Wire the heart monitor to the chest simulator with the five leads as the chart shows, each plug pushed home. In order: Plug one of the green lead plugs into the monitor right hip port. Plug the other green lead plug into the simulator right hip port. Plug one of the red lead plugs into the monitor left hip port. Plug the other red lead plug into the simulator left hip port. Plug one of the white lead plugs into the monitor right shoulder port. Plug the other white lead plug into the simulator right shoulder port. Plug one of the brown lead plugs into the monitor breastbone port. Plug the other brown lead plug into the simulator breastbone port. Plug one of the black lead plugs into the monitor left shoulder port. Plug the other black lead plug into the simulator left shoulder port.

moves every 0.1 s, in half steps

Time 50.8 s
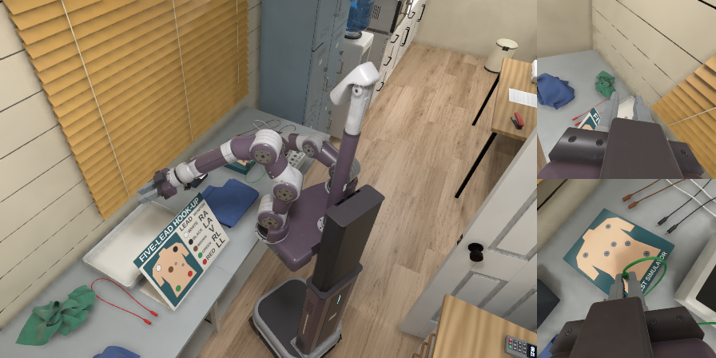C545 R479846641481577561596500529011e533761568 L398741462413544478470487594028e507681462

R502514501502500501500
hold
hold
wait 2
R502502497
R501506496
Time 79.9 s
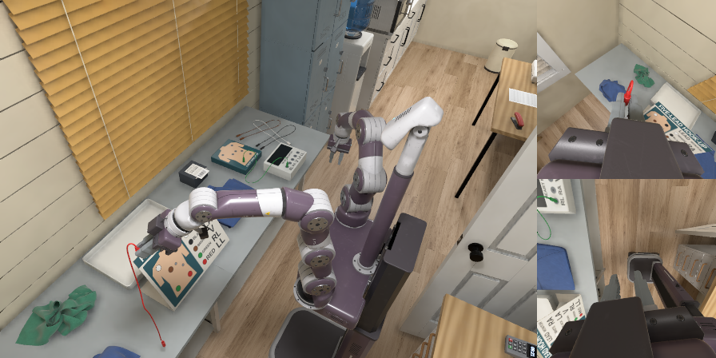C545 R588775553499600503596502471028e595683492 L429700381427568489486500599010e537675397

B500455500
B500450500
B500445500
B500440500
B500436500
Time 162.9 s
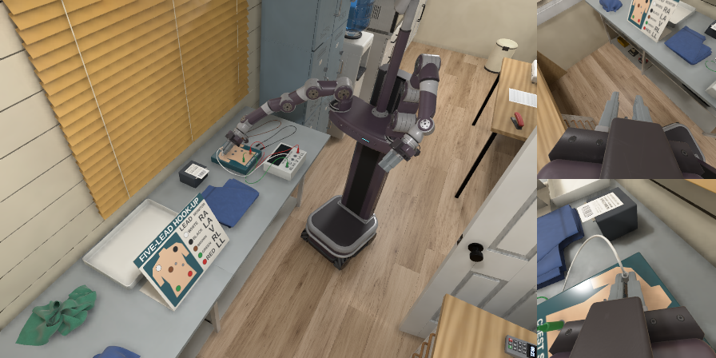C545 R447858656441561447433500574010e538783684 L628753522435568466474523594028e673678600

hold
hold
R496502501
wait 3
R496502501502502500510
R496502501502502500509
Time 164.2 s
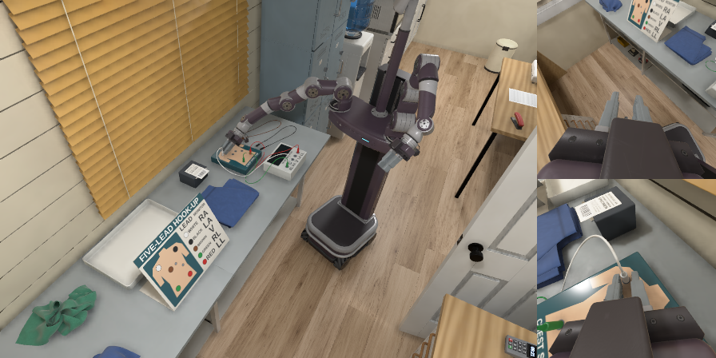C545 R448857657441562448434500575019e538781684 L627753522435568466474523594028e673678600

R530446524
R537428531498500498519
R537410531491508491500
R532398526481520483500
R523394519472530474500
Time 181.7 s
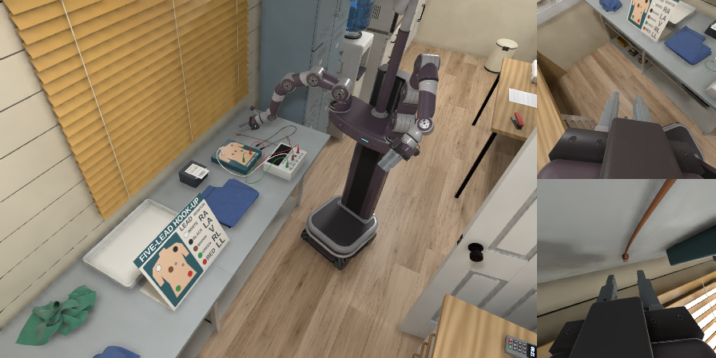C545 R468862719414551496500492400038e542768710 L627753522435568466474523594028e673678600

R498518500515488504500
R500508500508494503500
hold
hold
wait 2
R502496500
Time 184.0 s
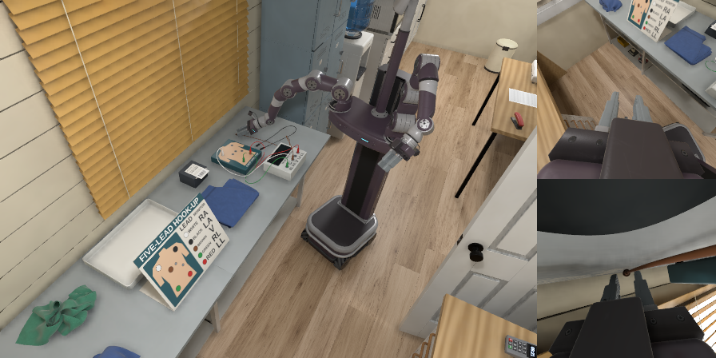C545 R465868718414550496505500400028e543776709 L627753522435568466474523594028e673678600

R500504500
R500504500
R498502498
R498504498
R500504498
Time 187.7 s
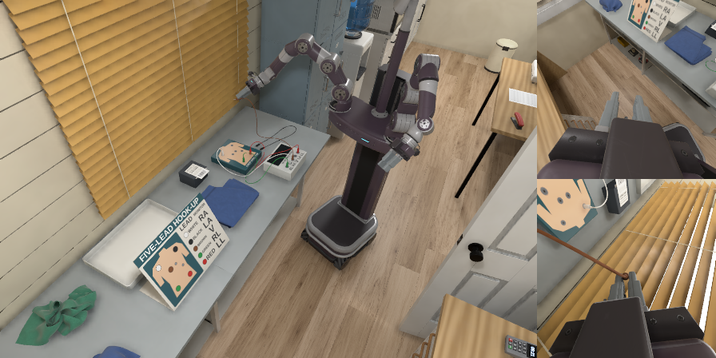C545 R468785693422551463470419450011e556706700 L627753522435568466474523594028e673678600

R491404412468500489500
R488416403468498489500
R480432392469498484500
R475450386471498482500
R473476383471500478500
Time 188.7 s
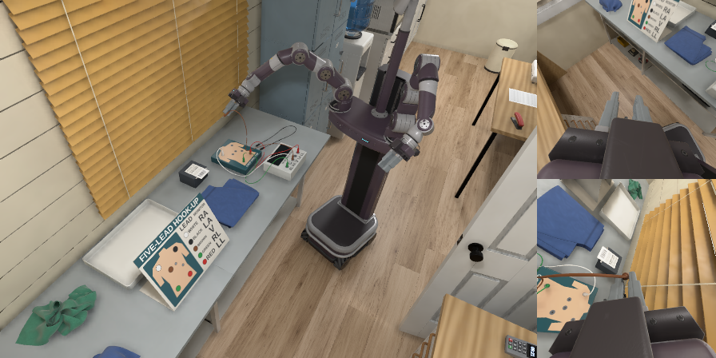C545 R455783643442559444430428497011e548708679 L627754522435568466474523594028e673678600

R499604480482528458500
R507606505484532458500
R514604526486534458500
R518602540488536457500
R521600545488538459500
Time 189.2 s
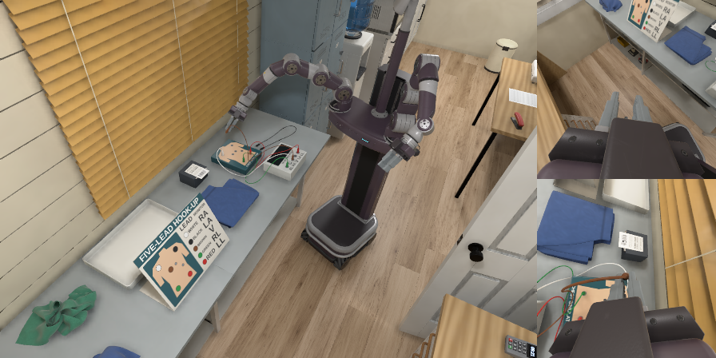C545 R457811647452573451412461529011e539722677 L627753522435568466474523594028e673678600

R523600547490540461500
R523600543491542463500
R520602540491544465500
R517598532494540471500
R513588522496536474500
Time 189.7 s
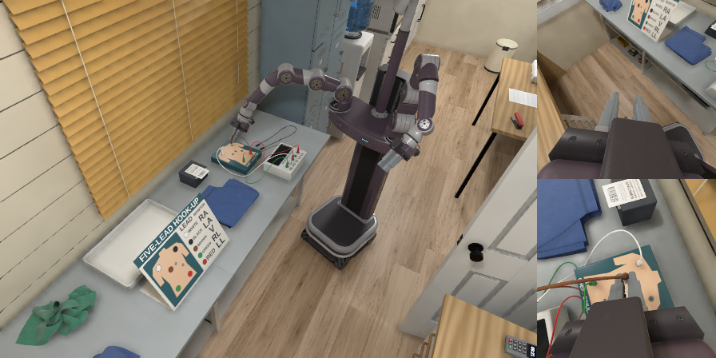C545 R462838657460583461422492563011e533737680 L627753522435568466474523594028e673678600

R510574513497530482500
R507558507498524488500
R505542503499516492500
R504524501499510496500
R504510501500506498500
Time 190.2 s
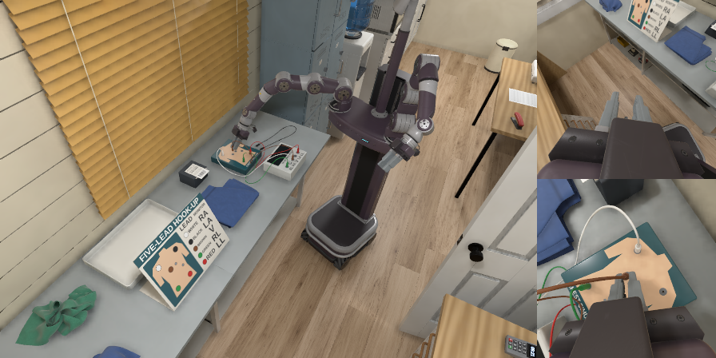C545 R463851659462587467434500575011e531748679 L627753522435568466474523594028e673678600

hold
hold
R502498500
R502500500
R502502498
R504504497
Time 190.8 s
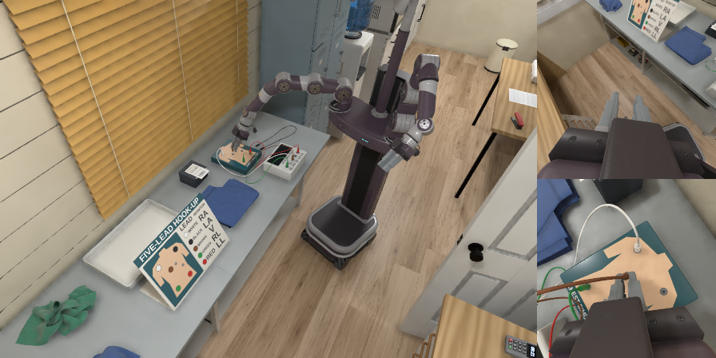C545 R463852659463587467434500575011e531749679 L627753522435568466474523594028e673678600

R504504499
R504506499
R502508500
R502510500
R502508500
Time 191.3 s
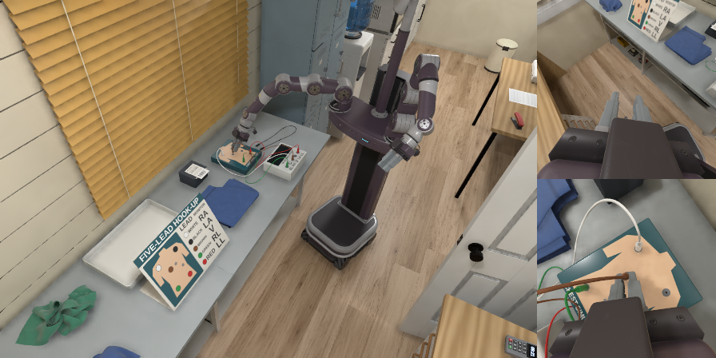C545 R463854659463587467434500575011e531751679 L627753522435568466474523594028e673678600

R502508500
R502508500
R504510501
R504514501
R504516501
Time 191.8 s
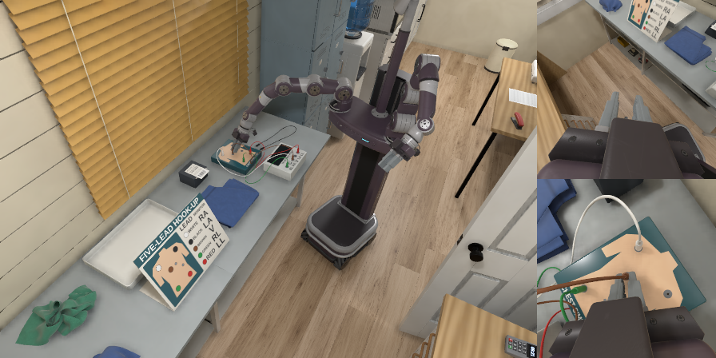C545 R463856658462586467434500575011e530754679 L628753522435568466474523594028e673678600

R504514501
R504518501
R504522501
R504526501
R504524501
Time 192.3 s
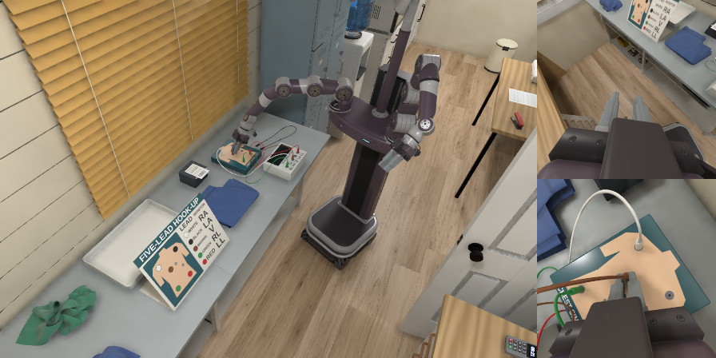C545 R463858658461586466434500575011e530756679 L628753522435568466474523594028e673678599

R500500500500500500500
R502500502502500498500
hold
hold
hold
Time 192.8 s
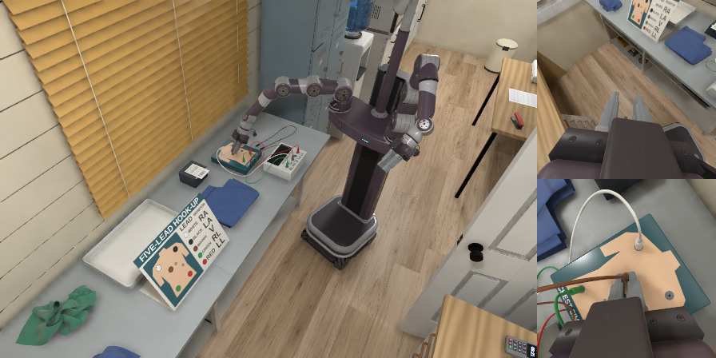C545 R463858658462586466434500575011e530756679 L627754522435568466474523594028e673678600

hold
R504500501
hold
R504498501
hold
hold
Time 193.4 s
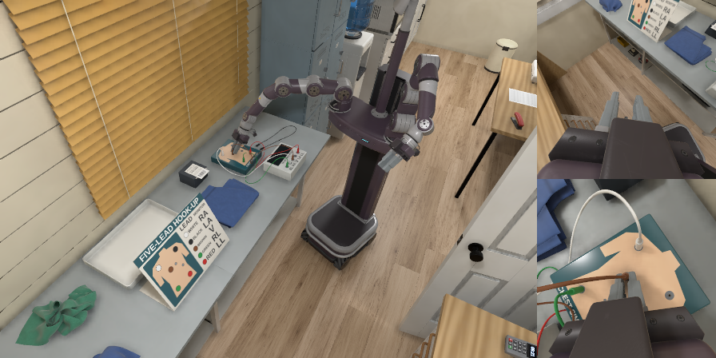C545 R463858658462586466434500575011e530755679 L627753522435568466474523594028e673678600

R504500501
R504500501502500498510
R504500501502500498508
hold
hold
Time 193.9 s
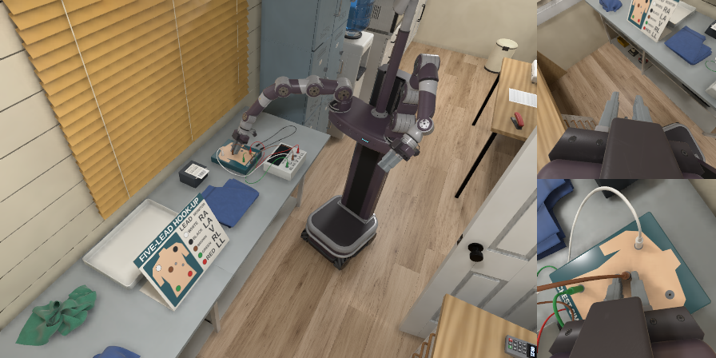C545 R463859659463587467434500575019e530756679 L627753522435568466474523594028e673678600

R504492501
R513476508502504502500
R523454519502510502500
R530436526502518502500
R535424529504528499519
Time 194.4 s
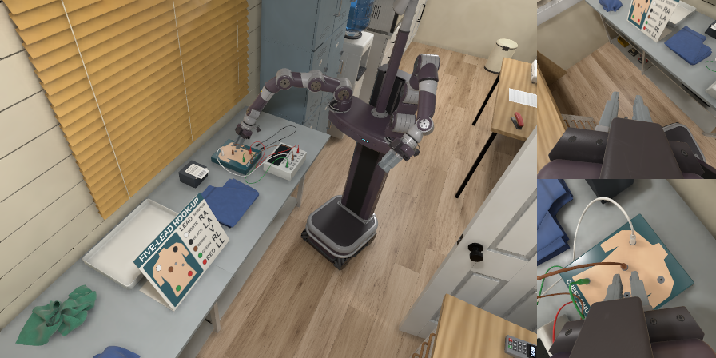C545 R468849663459587472442498581019e532744679 L627753522435568466474523594028e673678600

R537418529502542498500
R534414527500550498500
R534412525500556498500
R536412523497562496500
R541416528493566493500
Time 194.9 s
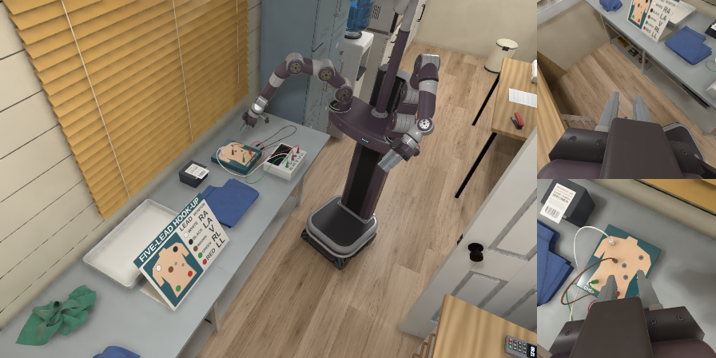C545 R475826670452587494488500599038e543721676 L627754522435568466474523594028e673678600

R545424534491566491500
R552442537486564488500
R556462540484562486500
R556484540483556482500
R554496539481552483500
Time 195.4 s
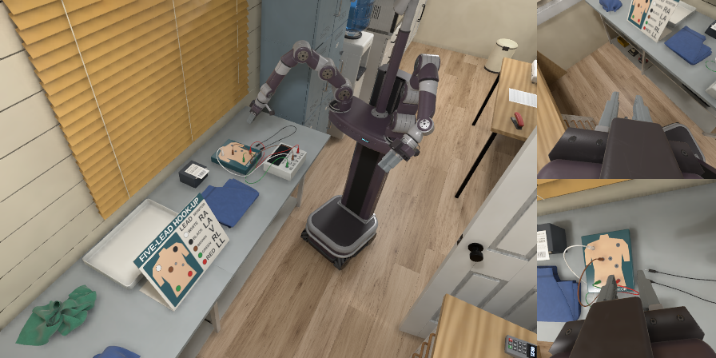C545 R488814680463593507542510590038e550705677 L627754522435568466474523594028e673678600

R552508535479550483500
R547514533477550483500
R541524534473550484500
R537530531471550484500
R532538528469550484500
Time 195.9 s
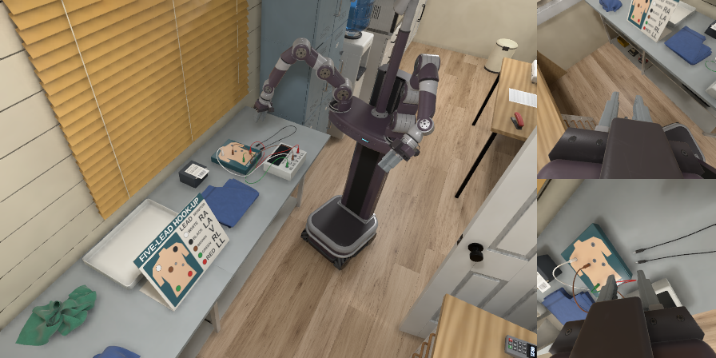C545 R499820688479598498580519558038e550705685 L627753522435568466474523594028e673678600

R526544523470552486500
R519550517468552489500
R514556514464550491500
R508558513463550493500
R503560510463552495500
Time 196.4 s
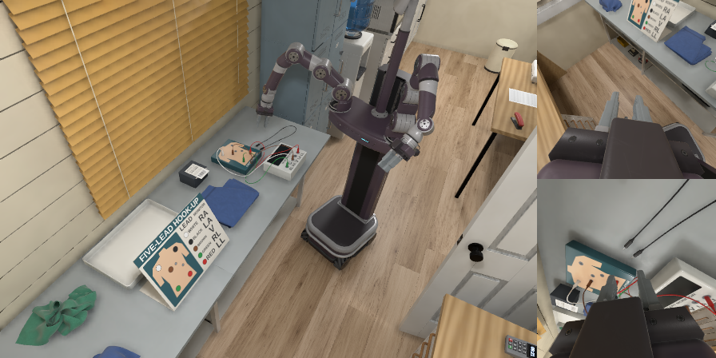C545 R503835692483596476598520508038e544716697 L627753522435568466474523594028e673678600

R503560506463552495500
R502562502461552498500
R503564495460552500500
R509564493460552502500
R514560488462550502500e492578542 Le500500502
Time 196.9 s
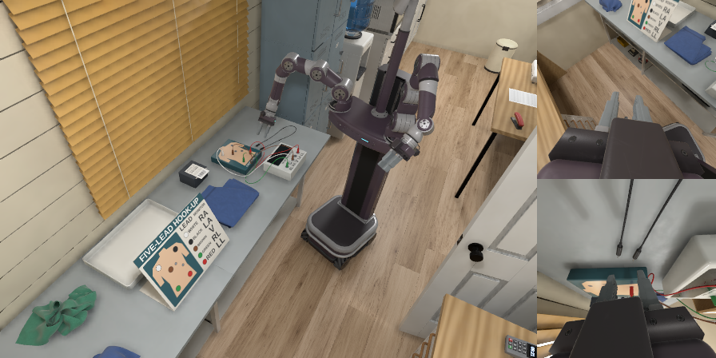C545 R504853691468583455589511456038e541736709 L627753522435568466474523594028e673678600

R516554486466544503500
R516546484472536504500
R516536484479530505500
R514524486484520504500
R511516490490512501500
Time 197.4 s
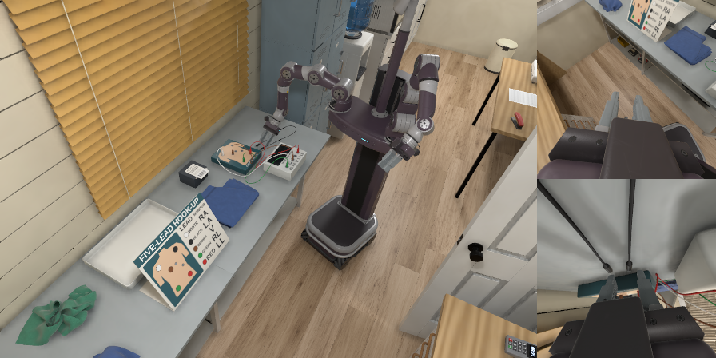C545 R507863688453572450574501433038e541752715 L627753522435568466474523594028e673678600

R505508495494506501500
hold
hold
hold
R502500498500500500491
R501502494
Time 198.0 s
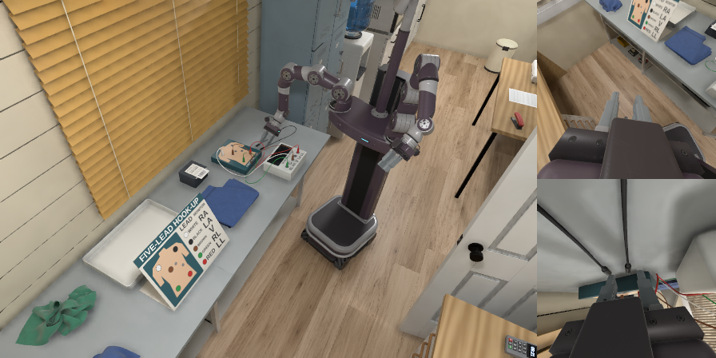C545 R508864687452571449573500431032e541754715 L627753522435568466474523594028e673678600

R499504490
R499504490500498500500
R499506490
R497506492
R497506492
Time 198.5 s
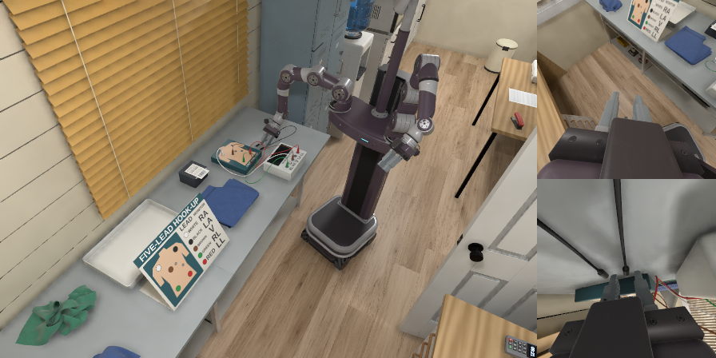C545 R507866685452571449573500432029e540756713 L627753522435568466474523594028e673678600

R499506494
R501506496
R502506498
R502506498
R502504498
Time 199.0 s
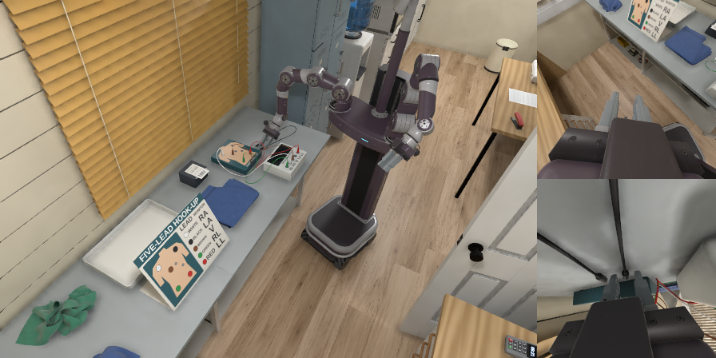C545 R506868684452571449573500432029e539758712 L627753522435568466474523594028e673678600

R500504498
R500504498
R500504498
R502506498
R502498500
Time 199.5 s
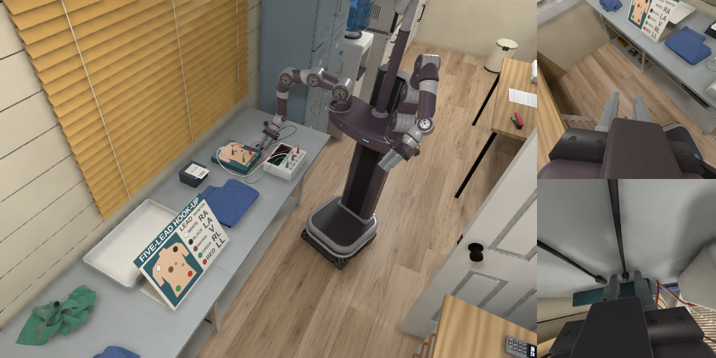C545 R506869684452571448573500432029e539759712 L628753522435568466474523594028e673678600

R502498500500500500500
hold
hold
hold
hold
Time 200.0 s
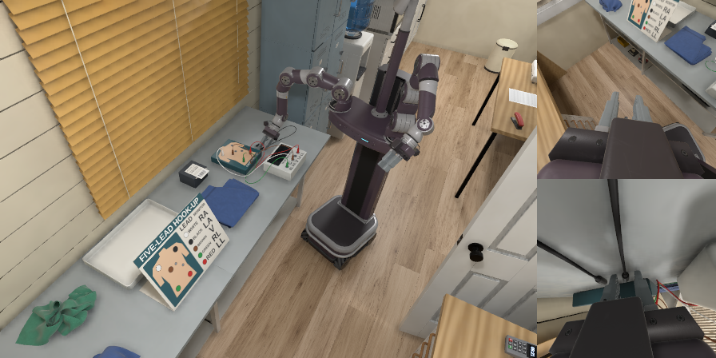C545 R506869684452571448573500432029e539759712 L627753522435568466474523594028e673678600

R502498500500500500471
hold
hold
hold
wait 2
R505472503505498495500
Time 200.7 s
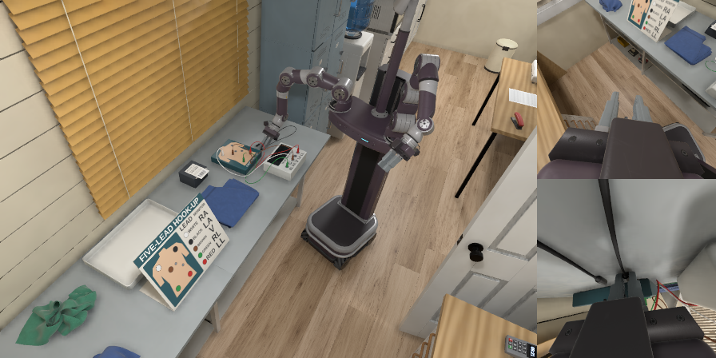C545 R506869684452571448573500432011e539759712 L627753522435568466474523594028e673678600

R509444505513496490500
R515418504520492487500
R520402499528488484500
R525390494536484483500
R533382489540482484500
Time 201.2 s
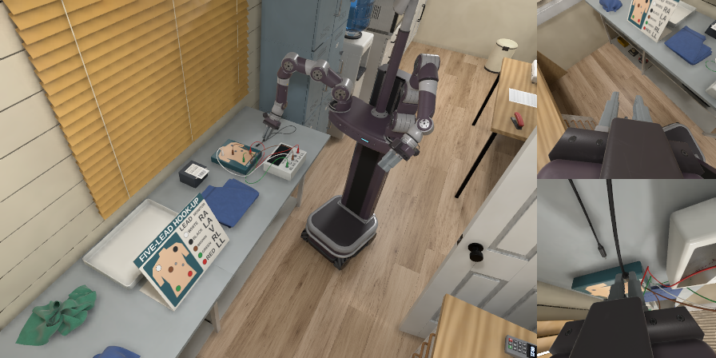C545 R510848685465585462579505438011e541730703 L627753522435568466474523594028e673678600

R542382482543478488500
R549386475545476491500
R558394465546474493500
R567404458546472495500
R574420453544468498500
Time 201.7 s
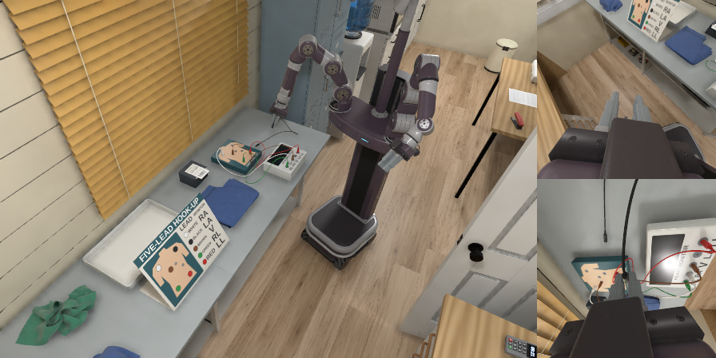C545 R522819678475597493590521462011e560698681 L627753522435568466474523594028e673678600

R582434450540464500500
R587452443538458500500
R588470439534452499500
R583488435532448497500
R578508436532446495500e539508450
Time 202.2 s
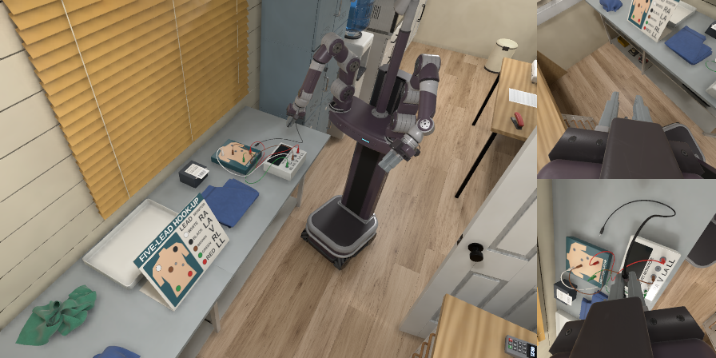C545 R544808663471594517596528509011e585690666 L628753522435568466474523594028e673678600

R566534442535444493500e516528433 Le501504504
R556556451537444493500
R541576464542448496500
R525590476545452502500
R510592488541460506500
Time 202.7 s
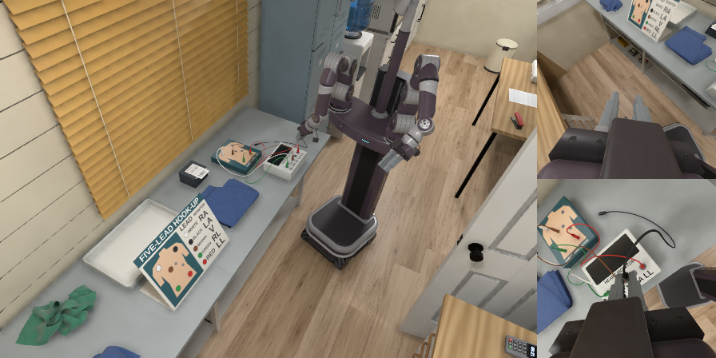C545 R556823651462585536580511559011e585706641 L628754522435568466474523594028e673679600

R502588498536468511500
R498574502526476512500
R497560505518480512500
R499542504511486506500
R499528504507490505500
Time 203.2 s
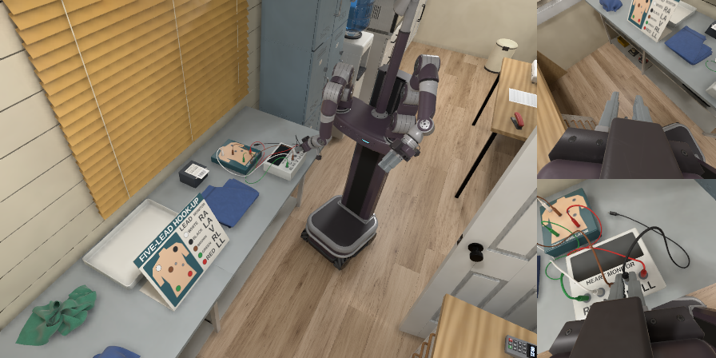C545 R555841651447572545565501576011e586730624 L628754522435568466474523594028e673679600

R500514502
R500506502
R500500502
hold
hold
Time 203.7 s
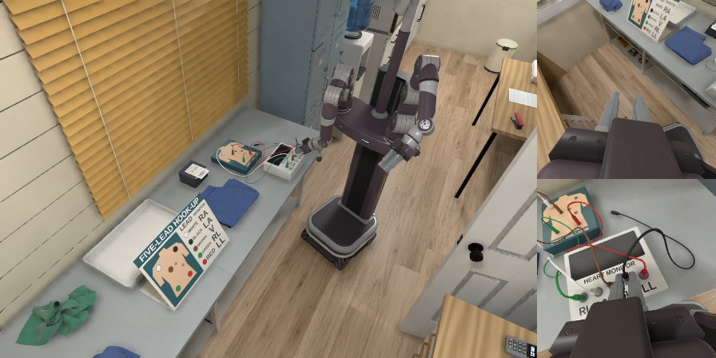C545 R555843651445571545564501577011e586733623 L628754522435568466474523594028e673679600

hold
R500500502
R498500502
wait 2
R500500502
hold
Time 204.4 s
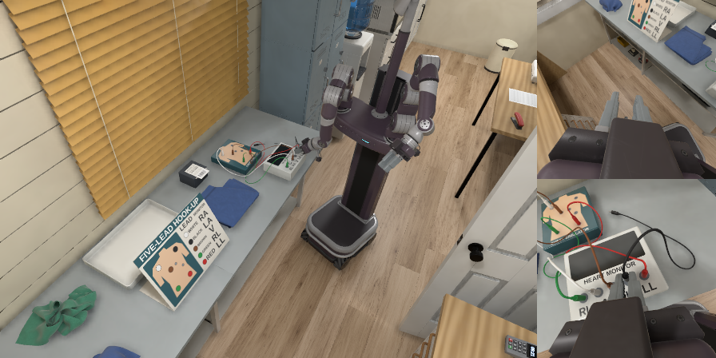C545 R555843651445571545564501577011e586733624 L628754522435568466474523594028e673679600

hold
R500504502
R500506502
R501506504
R503508504
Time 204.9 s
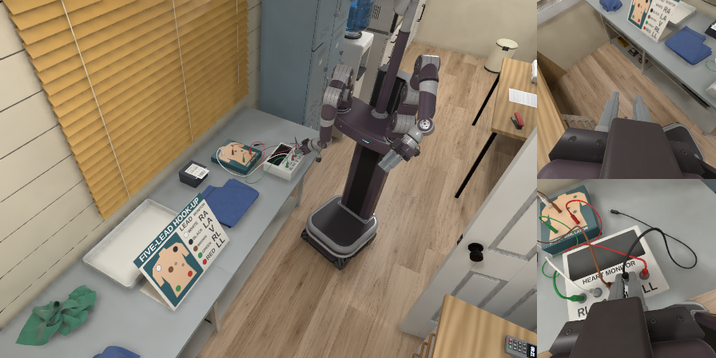C545 R555845652445571545564501577011e586735623 L628754522435568466474523594028e673679600

R502510502
R500510502
R500510502
R500510502
R500510502
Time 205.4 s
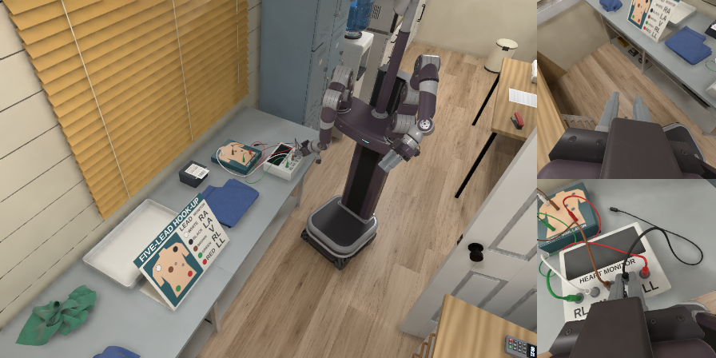C545 R555848651445570545563501577011e586738622 L628754522435568466474523594028e673679600

R500512502
R500514502
R500514502
R500516502
R501518504
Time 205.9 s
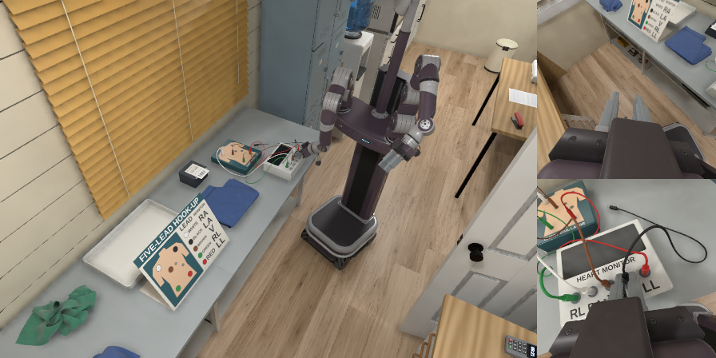C545 R555850651444569545563501577011e586741621 L628754522435568466474523594028e673679600

R501516504
R501520504
R498500502500500498500
R500498502497500496500
hold
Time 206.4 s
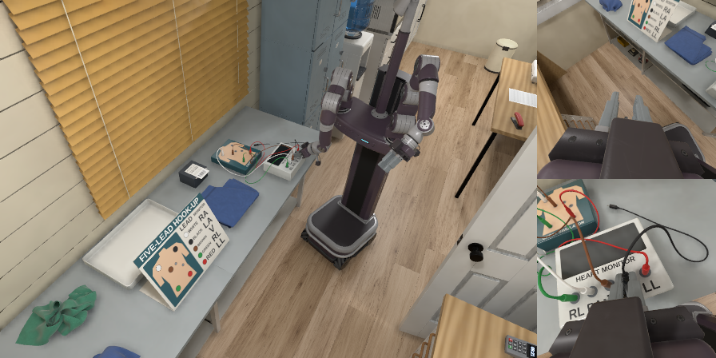C545 R555851651444570545563501577011e586741621 L627754522435568466474523594028e673679600

hold
hold
hold
R501496504500500498500
hold
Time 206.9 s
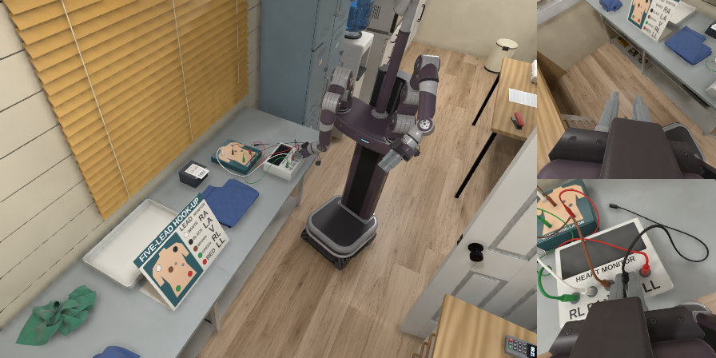C545 R555851651445571544563501577011e586741622 L628754522435568466474523594028e673679600

hold
hold
R502498502
R502500502502502500510
R503500504500502500508
R503500504500500500500
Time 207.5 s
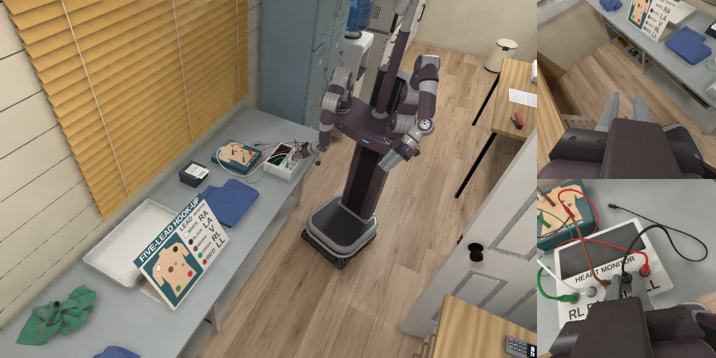C545 R555851652445571545564500577020e585741622 L628754522435568466474523594028e673679600

R500500502
R502496498
R516478487495500497500
R533456475491502491519
R546434467482504486500
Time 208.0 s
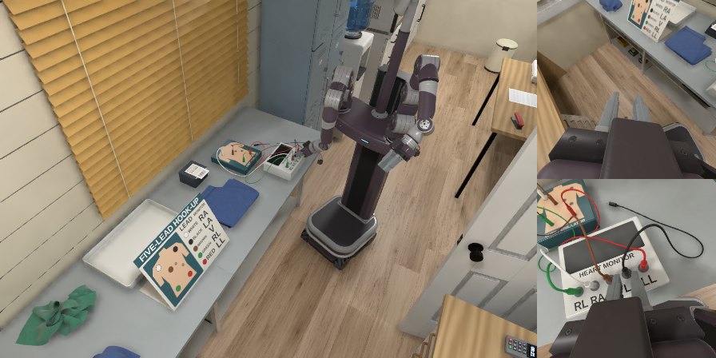C545 R558846649447573543564501577024e589735622 L627754522435568466474523594028e673679600

R551418464476510485500
R543402476468520487500
R527392490462532489500
R503394510461542494500
R486402526461550498500
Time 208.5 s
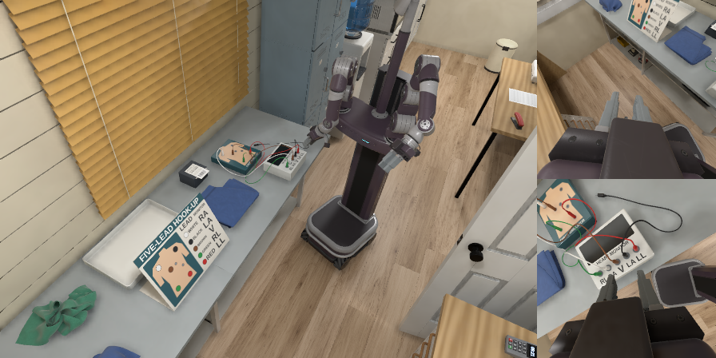C545 R567821643462588527579516559038e594702641 L628754522435568466474522594028e673679600

R470416543464556503500
R457430553467562507500
R448446560471564508500
R443458565473566510500
R439472568475564510500
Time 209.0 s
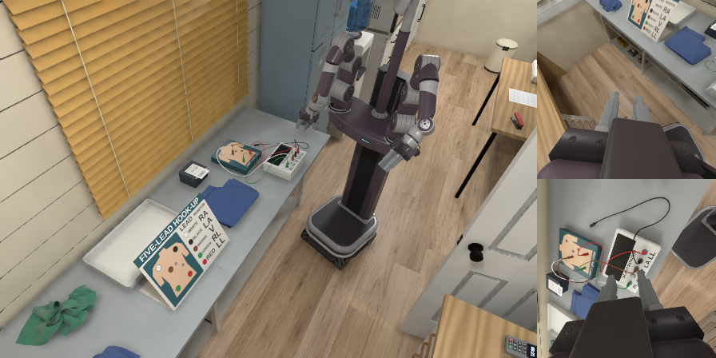C545 R556804657469594517595531502038e596687666 L628753522435568466474523594028e673679600

R433484568475564510500
R427494569473562510500e472502528
R421504568473560512500e457508524
R417518569471556512500
R413528569470552515500
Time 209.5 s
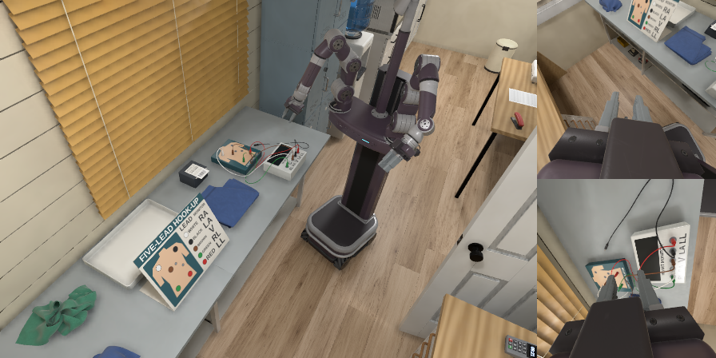C545 R537805674469595509578530445038e586689675 L628754522435568466474523594028e673679600

R413540567468546517500
R412550561468540519500
R417562555469536521500
R422572550469532523500
R431584542471528524500e470610541 Le500500502
